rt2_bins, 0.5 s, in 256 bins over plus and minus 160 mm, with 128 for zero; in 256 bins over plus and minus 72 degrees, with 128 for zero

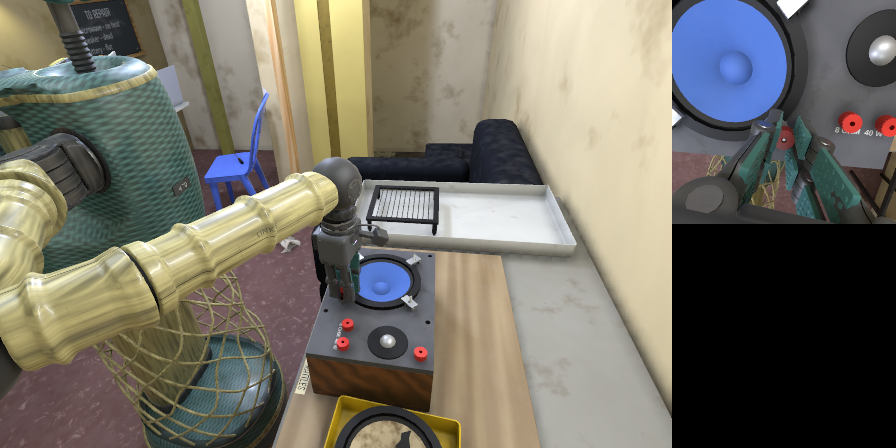R 663 -150 1033, 0 0 -100, -11 -99 0, 15. Base. Camera 854 -664 1551, -30 78 -56, 95 31 -8

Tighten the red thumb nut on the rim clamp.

0 128 128 128 127 127 32 255 128 128 128
